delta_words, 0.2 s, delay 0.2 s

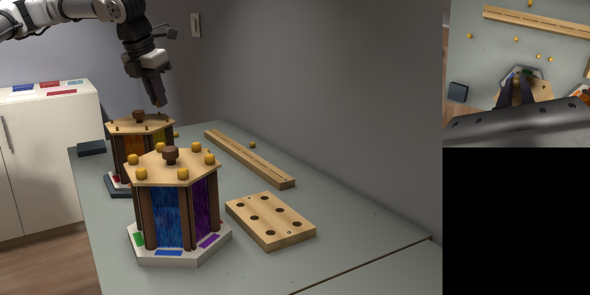R -161 205 884, 17 96 20, 77 0 -64, 16. Base. Camera 388, -2 35 93, 100 5 0

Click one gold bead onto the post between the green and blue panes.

R left 2 down 5 near 4 tipaway 0 close 16 B500500500
